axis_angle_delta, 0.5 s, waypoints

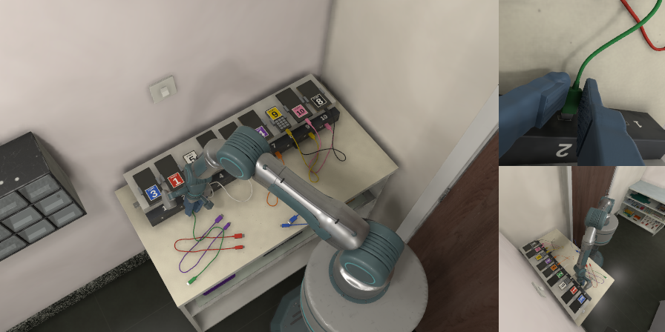R 586 283 838, 3 27 -96, -1 96 27, 14. Base. Camera -120 429 2403, 42 -24 -88, -55 -84 -3

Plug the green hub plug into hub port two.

position: 1.0 -0.1 0.1; rotation: 0.98 -0.05 -0.17 2.7; gripper: 0.8
base: 0.0 0.0 0.0
